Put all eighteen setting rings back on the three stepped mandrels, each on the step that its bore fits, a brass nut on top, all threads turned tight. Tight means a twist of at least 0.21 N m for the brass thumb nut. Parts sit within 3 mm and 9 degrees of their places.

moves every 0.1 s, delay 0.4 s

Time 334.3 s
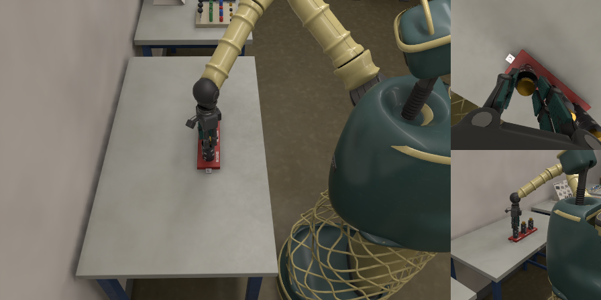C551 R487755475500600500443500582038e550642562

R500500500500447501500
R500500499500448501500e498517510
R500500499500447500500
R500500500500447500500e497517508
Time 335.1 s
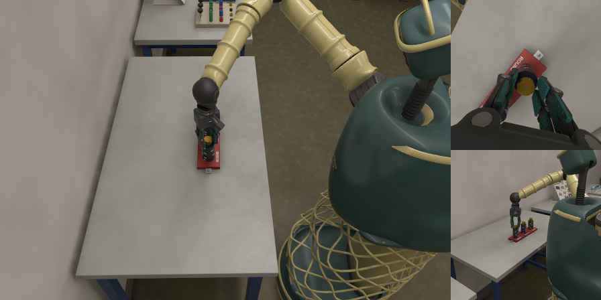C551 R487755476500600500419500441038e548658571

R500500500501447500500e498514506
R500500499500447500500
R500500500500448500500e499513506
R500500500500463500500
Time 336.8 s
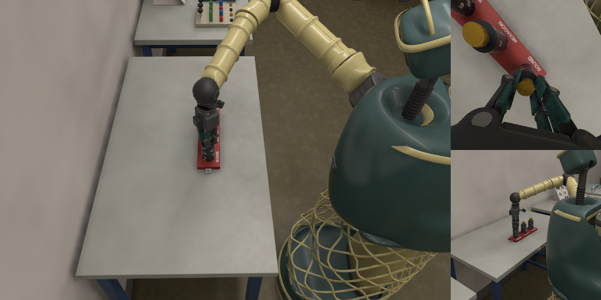C551 R488755475500600500553500415029e546668576

R499500501500554500500e502487494
R499500501500554500500
R499500501500554500500e502486494
R499500501500554500500
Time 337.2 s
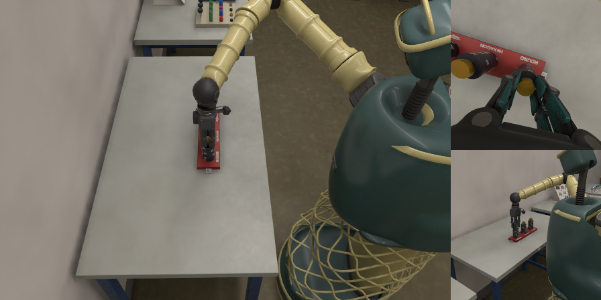C551 R488755475500600500484500401029e547663574

R499500500500554500500e502485492
R499500500500554500500
R500500500500554499500e502484491
R500500500500553499500
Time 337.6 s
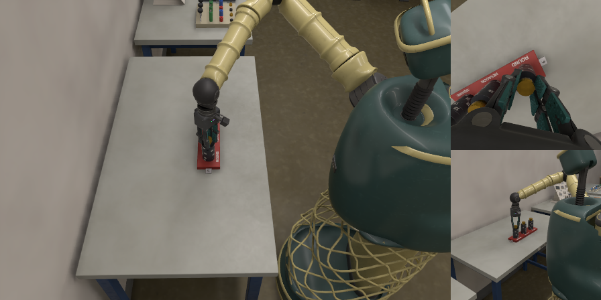C551 R488755475500600500418500442029e548657571

R500500500500553499500e502482488
R500500500500553499500
R500500500500553499500e503481486
R500500500500553499500e502482486
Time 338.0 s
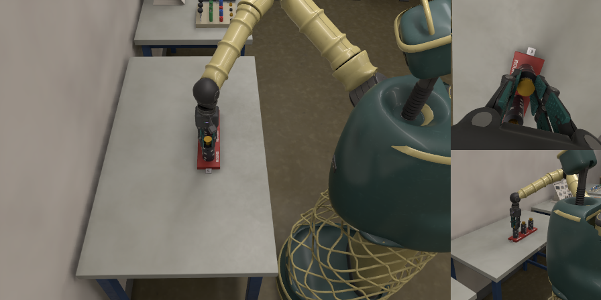C551 R487755475500600500402500519029e549650567

R500500499500554499500
R501500499500555499500e503477480
R501500499500556499500
R501500499500556499500e504476476
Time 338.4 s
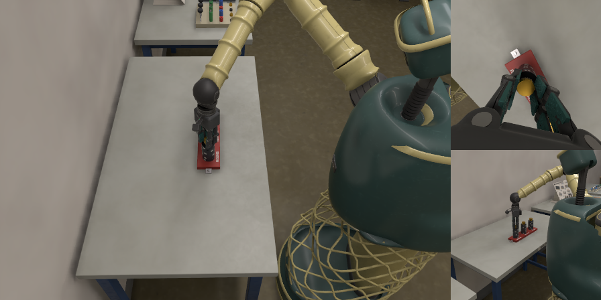C551 R487755476499600500444500583029e550642561

R501500498500556499500
R501501498500555499500e504475470
R501501498500555499500e504475468
R501501497500555500500e505475464
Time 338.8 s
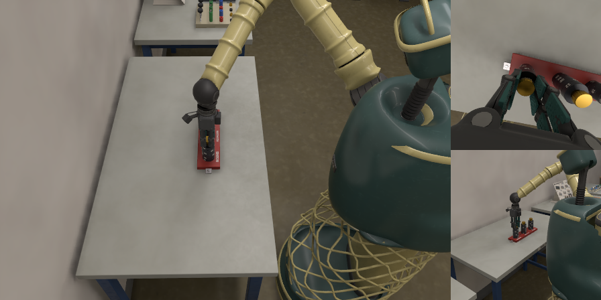C551 R487755476500600500524500597029e552631552

R501501497500556499500
R501501496500553499500e504477459
R501501496500534500500e502486472
R500501496500513500500e500495488
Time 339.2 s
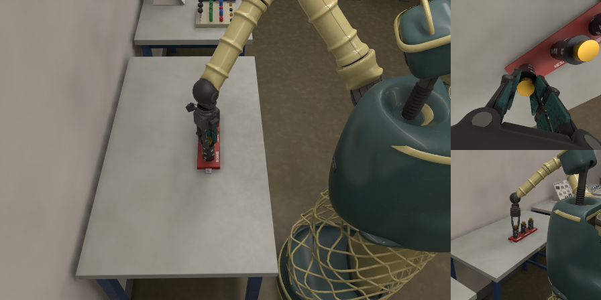C551 R487755476500600500588500548029e554620538

Re499500497
hold
R500501496500499500510
R500501496500499500509
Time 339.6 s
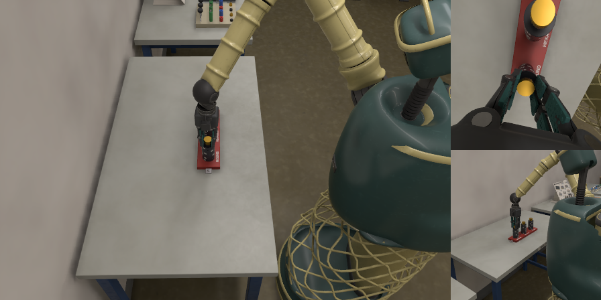C551 R487755476500600500599500488029e556613527

R501501497
hold
R500499501500497500500
R500499500500479500500e497510519
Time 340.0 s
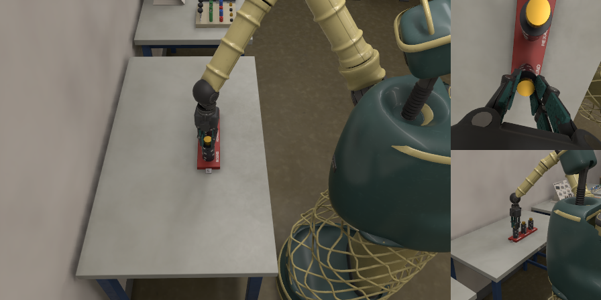C551 R487755476500600500599500487034e555613526

R500500499500458500500
R500500501500447500500e494525541
R500500501500445500500
R500500500500445500500e494528537
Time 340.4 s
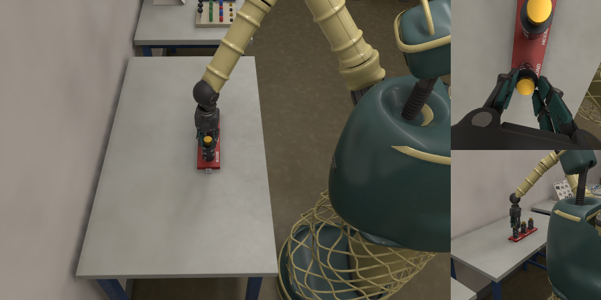C551 R487755475500600501600500493038e555615529

R500500499500444500500
R500500501500444500500e495528531
R500500501500445500500
R500500500500445500500e496526525
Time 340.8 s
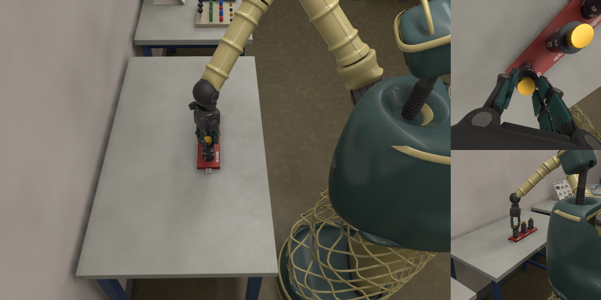C551 R488755476500600500576500565038e553626545

R500500499500444501500
R500500500500445500500e496524520
R500500500500447500500
R500500500500447500500e497522516
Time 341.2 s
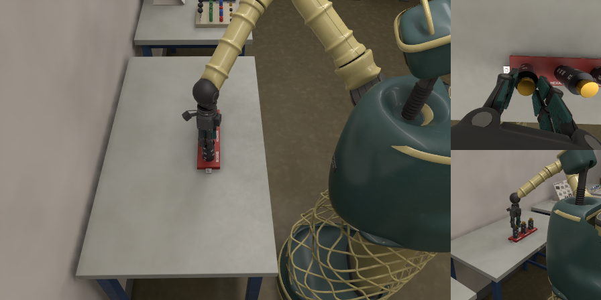C551 R487755476500600500503500600038e551637557

R500500500500447501500
R500500500500447500500e497520513
R500500500500447500500
R500501500500447500500e497518510
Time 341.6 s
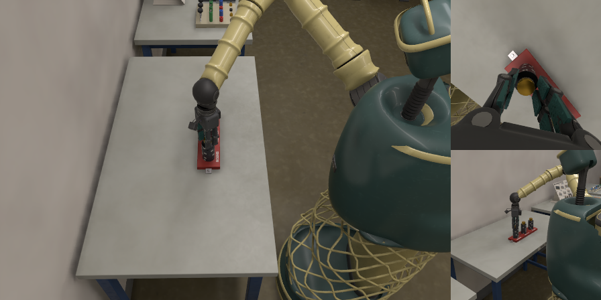C551 R487755476500600500429500571038e549647565

R500500499500447501500
R500500499500447501500e498516509
R501500500501448500500
R500500500501447500500e497516507
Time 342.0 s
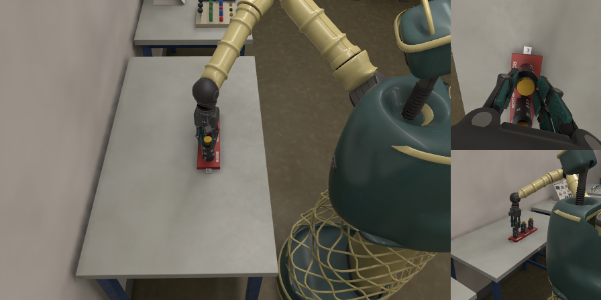C551 R487755476500600500400500498038e548654570

R500499499500447500500
R500501500500447500500e499515508
R500500501500447500500
R500500500500447500500e499513506
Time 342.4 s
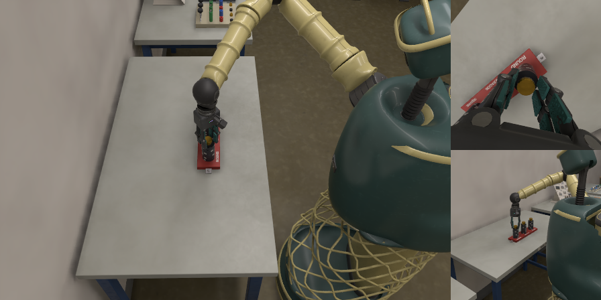C551 R487755476500600501431501428038e547661573

R500500499500447500500
R501500499500452500500e499512505
R500500500500471501500
R500500500
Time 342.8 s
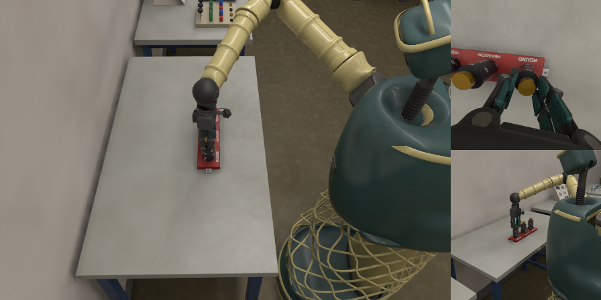C551 R487755476500600500504500400038e547666575

hold
hold
R500500500500500499481
R500500500
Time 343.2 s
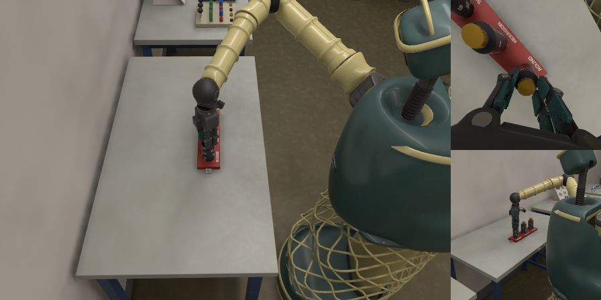C551 R487755476499600500556500417038e546670577

hold
hold
R500500501500506501500
R500500501500525500500
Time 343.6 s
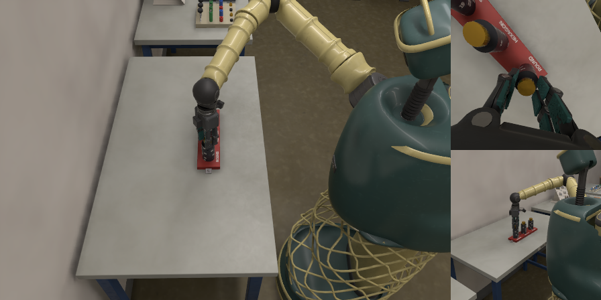C551 R488755475500600500556500417030e546670576

R500500501500543500500e501491497
R499500500500552500500
R499500500500554500500e502489496
R499500500500554500500
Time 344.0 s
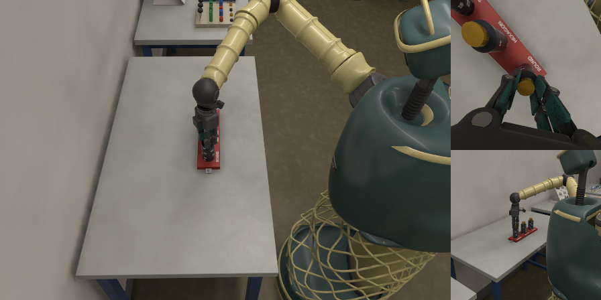C551 R488755475500600500549500413029e546668576

R500500501500554500500e502488495
R500500501500554500500
R500500501500553500500e502486494
R500500500500554500500
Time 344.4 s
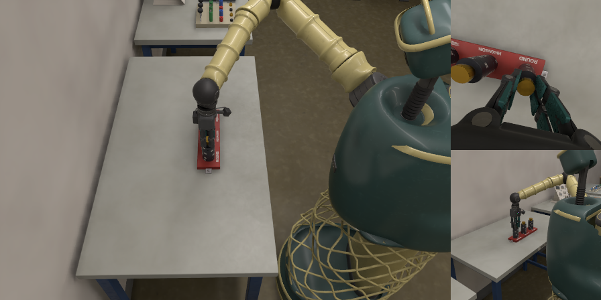C551 R488755475500600500476500403029e547663574

R500500500500554500500e502485492
R500500500500554500500
R500500500500553500500e502485491
R500500500500553500500
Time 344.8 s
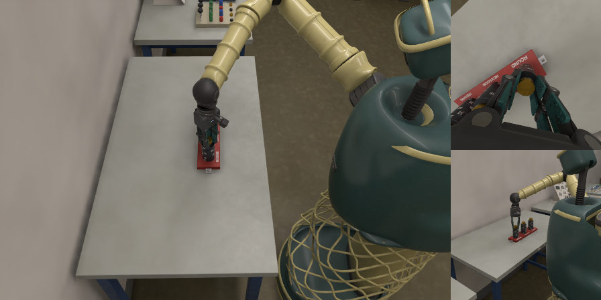C551 R488755475500600500414500449029e548657571

R500500500500553499500e502482488
R500500500500553499500
R500500499500553499500e503482487
R500500499500553499500
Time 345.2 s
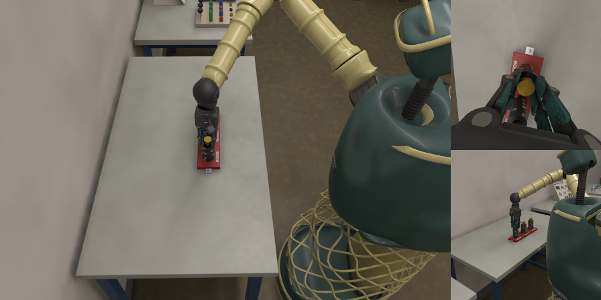C551 R488755475500600500404500526029e549650567

R500500499500554500500e503479483
R500500499500556500500
R500500499500556499500e503477479
R500500499500556499500
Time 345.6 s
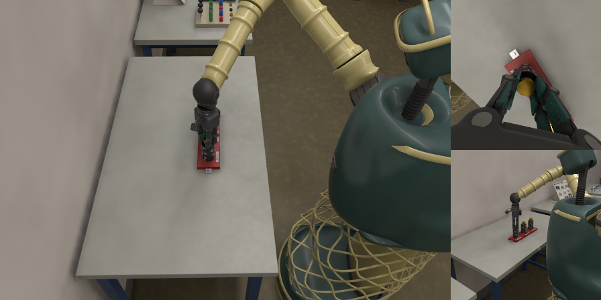C551 R487755476500600500451500587029e550642561

R500501498500556500500e504475473
R500500498500556500500
R500500498500557500500e505473467
R501500498500557500500
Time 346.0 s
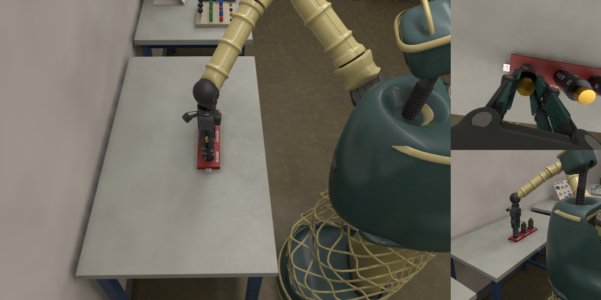C551 R487755476500600500531500595029e551632552

R501500498500557500500e505474460
R501500498500548499500
R501500498500526500500
R501500498500509500500
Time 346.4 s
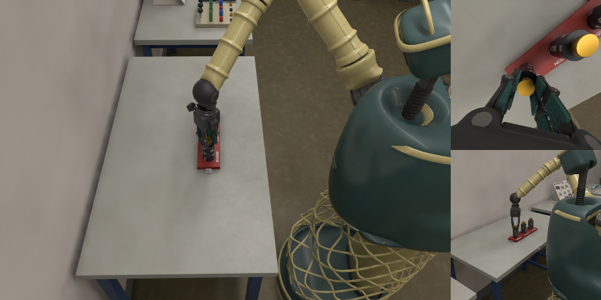C551 R487755476500600500591500541030e554620538

hold
hold
R501500498500523500500e502493485
R501500498500542500500
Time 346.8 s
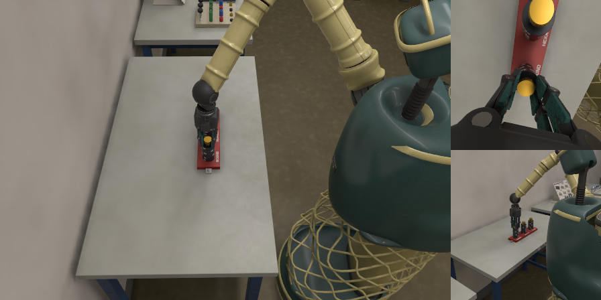C551 R487756476500600501599500488030e555615528

R501500497500532500500
R501500497500513500500
hold
hold
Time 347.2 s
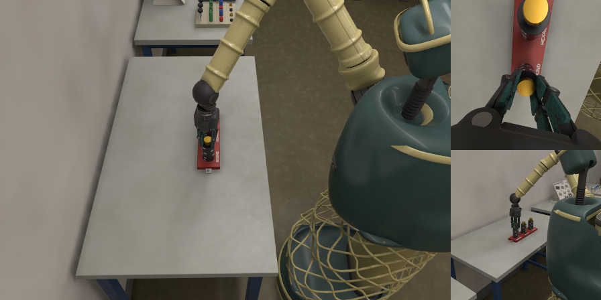C551 R487756476500600500594500466030e556612522

R501500498500500500510
R501500498500500500509
hold
hold
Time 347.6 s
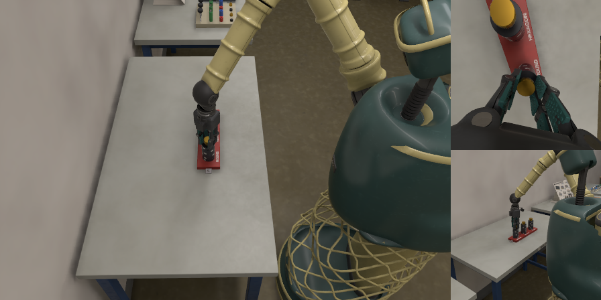C551 R487756476500600500585501448029e556610519

R500500500500496500500
R500499500500476500500e497510523
R500499500500456500500
R500500501500446500500e494524545
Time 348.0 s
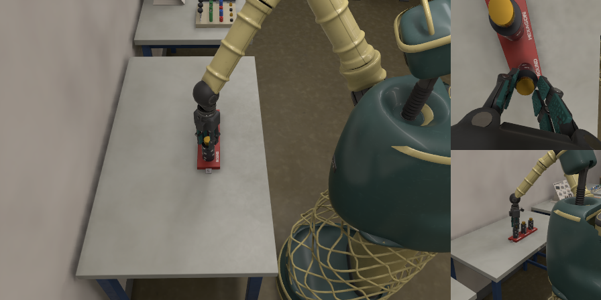C551 R487756475499600500585501448038e556610518

R500500500500448500500
R500500499500468500500
R499499499500489500500
R500500499500498500500
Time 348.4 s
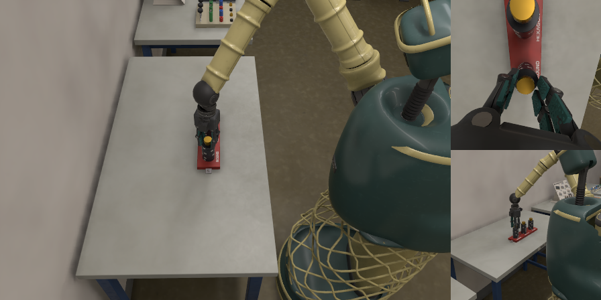C551 R487755476500600500599500489038e555616531

hold
R500500500500500500481
hold
hold
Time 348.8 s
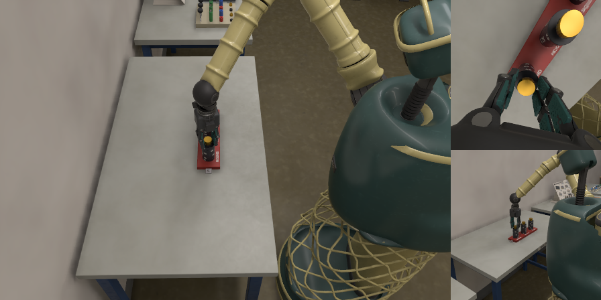C551 R487755475500600500596500529038e554620537

hold
R500500499500504500500
R500500499500524500500e501491486
R500500498500545500500
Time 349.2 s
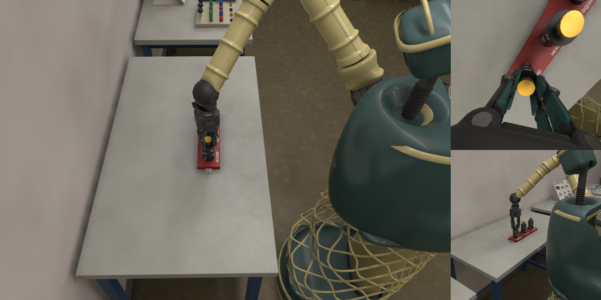C551 R487756476500600500596500529029e554620537

R501500497500555500500e506477459
R500500497500554499500
R501499498499534500500
R501499498499513501500
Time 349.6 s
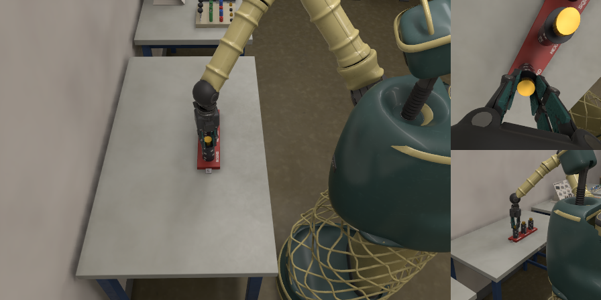C551 R487756476500600500600500507030e554616531

R501499497
hold
R501499497500501500521
hold
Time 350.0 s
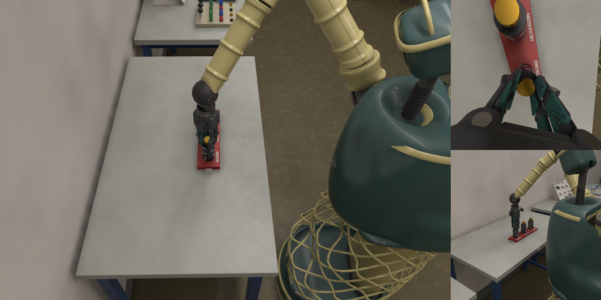C551 R487756476500600500586500450030e556611520

R501499498
hold
R500498501
R500488500e508492494
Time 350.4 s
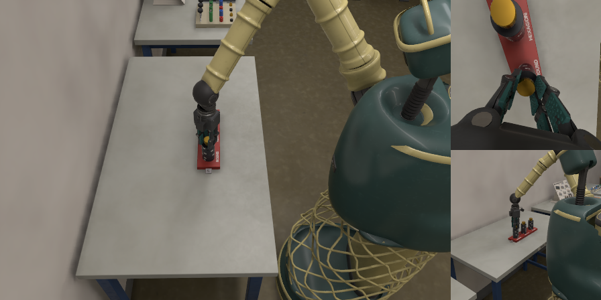C551 R487756476500600500586500449036e556610519

R500475499e517486492
R502460499e526483500
R506451500e533482509
R515449502e538481512
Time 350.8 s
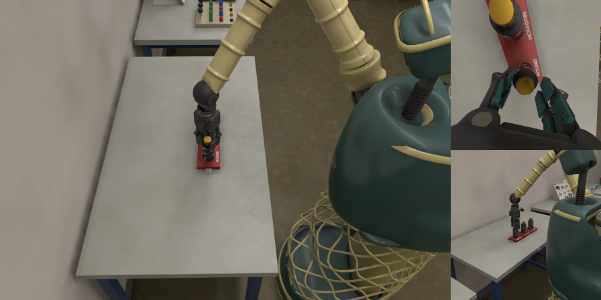C551 R487755476500600500586500448050e558609518

R525454501e542481512
R535461500e546482511
R541468500e547484510
R537475501e540488509
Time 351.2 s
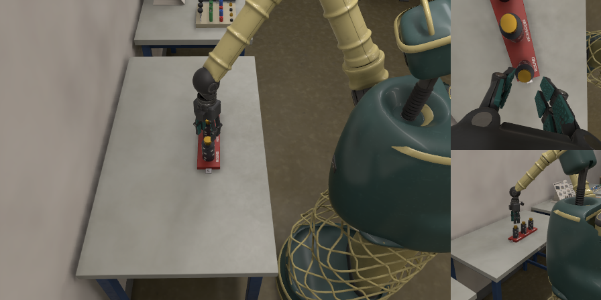C551 R489737476499600500586501448050e572601520

R528483501e529492507
R514492500e514496504
R504498500e503499501
Re499501500
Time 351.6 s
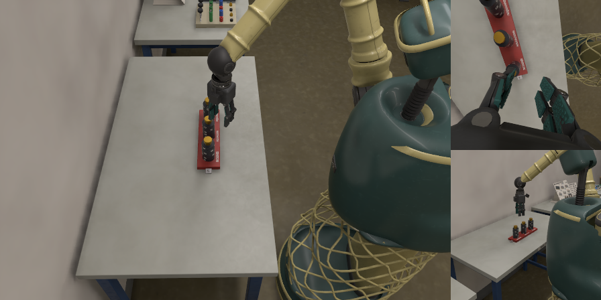C551 R504721476499600500586501448050e591594524

hold
hold
hold
R500500499
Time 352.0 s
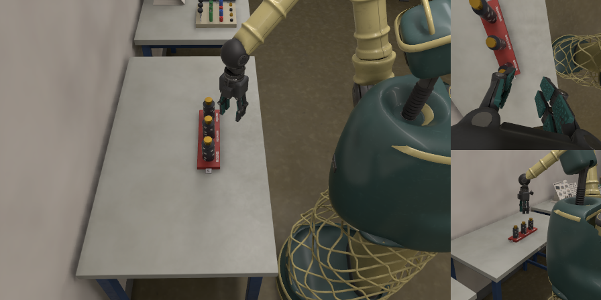C551 R510718476499600500586501448050e595593525

hold
hold
hold
hold
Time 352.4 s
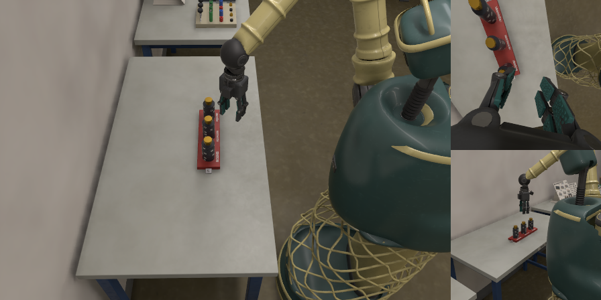C551 R510718476500600500586500448050e595593525

hold
hold
hold
hold
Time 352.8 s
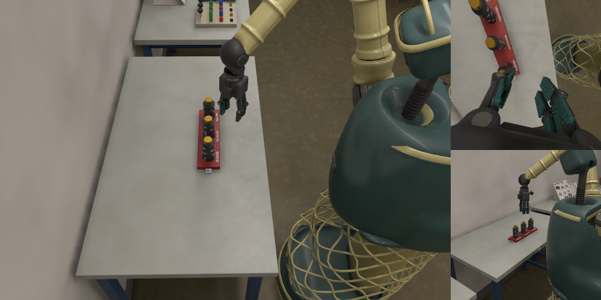C551 R510718476500600500586500448050e595593525

hold
hold
hold
hold
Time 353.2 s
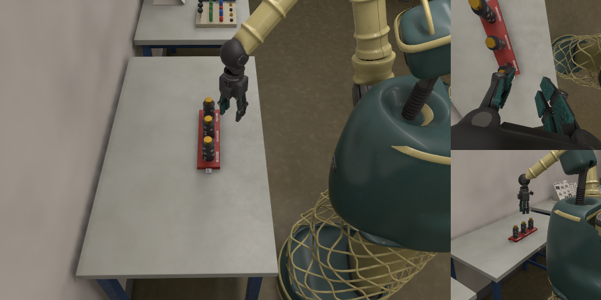C551 R510718476500600500586500448050e595593525

done
